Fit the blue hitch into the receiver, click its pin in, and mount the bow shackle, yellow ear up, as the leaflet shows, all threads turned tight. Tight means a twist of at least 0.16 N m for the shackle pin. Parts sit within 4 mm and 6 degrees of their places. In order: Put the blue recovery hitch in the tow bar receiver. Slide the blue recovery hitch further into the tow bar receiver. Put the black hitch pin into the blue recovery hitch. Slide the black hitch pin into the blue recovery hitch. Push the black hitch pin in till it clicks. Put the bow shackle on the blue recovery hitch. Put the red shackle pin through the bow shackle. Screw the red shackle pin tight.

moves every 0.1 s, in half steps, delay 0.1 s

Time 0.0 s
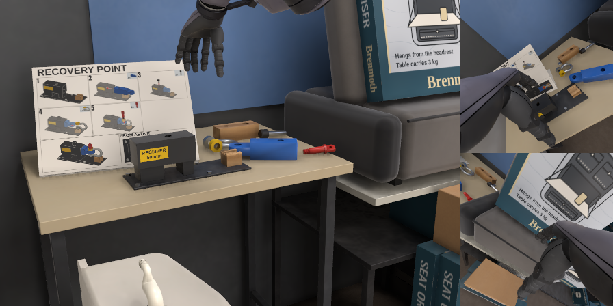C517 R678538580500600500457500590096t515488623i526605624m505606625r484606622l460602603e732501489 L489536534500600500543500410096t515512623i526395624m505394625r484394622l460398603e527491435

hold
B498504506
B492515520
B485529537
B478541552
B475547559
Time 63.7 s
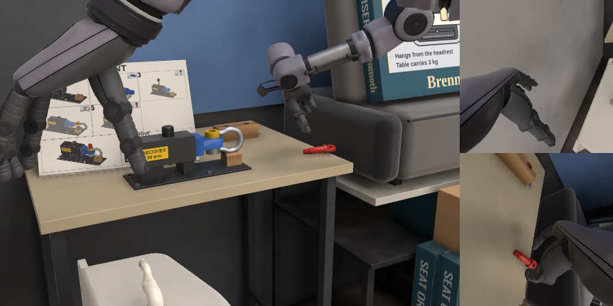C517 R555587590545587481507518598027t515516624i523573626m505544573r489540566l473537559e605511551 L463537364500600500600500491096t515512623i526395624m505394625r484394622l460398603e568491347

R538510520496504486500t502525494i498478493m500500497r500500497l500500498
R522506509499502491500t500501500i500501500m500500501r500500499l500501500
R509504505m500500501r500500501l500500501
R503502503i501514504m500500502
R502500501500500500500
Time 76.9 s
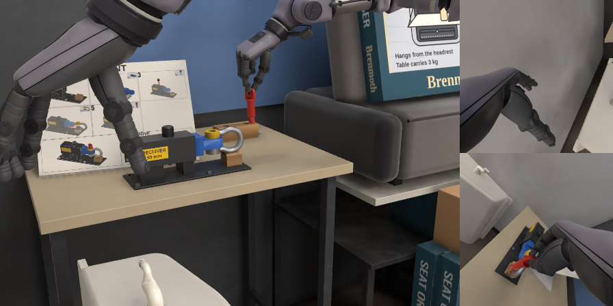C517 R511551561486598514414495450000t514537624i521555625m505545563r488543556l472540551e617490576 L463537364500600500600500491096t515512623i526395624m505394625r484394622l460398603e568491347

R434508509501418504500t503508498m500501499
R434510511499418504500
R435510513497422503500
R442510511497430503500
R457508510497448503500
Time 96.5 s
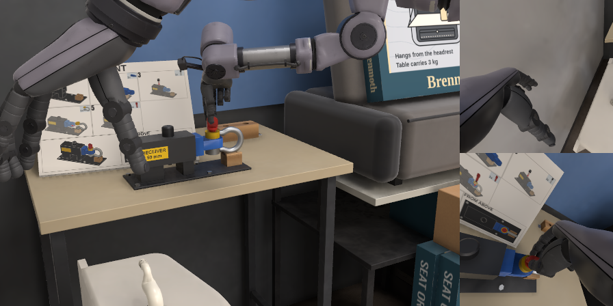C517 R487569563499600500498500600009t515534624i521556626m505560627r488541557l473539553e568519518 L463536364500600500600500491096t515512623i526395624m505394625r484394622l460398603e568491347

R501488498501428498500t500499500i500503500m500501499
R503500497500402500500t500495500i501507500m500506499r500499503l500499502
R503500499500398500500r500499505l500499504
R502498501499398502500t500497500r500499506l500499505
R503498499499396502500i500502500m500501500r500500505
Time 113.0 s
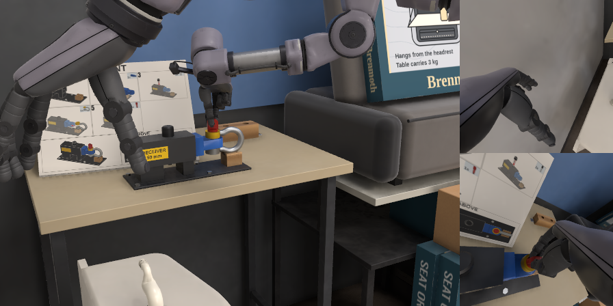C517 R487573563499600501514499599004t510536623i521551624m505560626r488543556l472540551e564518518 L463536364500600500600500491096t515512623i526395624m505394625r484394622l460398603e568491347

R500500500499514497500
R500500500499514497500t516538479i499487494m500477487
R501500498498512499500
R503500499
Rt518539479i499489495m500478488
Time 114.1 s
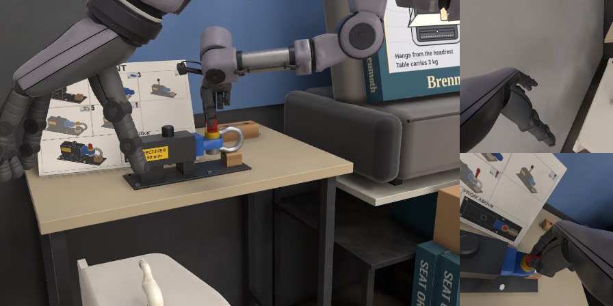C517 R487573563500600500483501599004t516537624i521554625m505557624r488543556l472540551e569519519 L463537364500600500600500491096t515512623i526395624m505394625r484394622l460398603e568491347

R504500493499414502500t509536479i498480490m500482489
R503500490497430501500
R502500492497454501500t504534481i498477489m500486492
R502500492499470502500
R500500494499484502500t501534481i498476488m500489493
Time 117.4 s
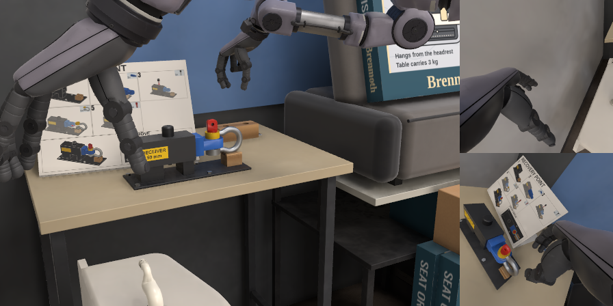C517 R503550568500600500424500566045t515517624i523577625m505577625r489540566l473538560e602515540 L463536364500600500600500491096t515512623i526395624m505394625r484394622l460398603e568491347

done
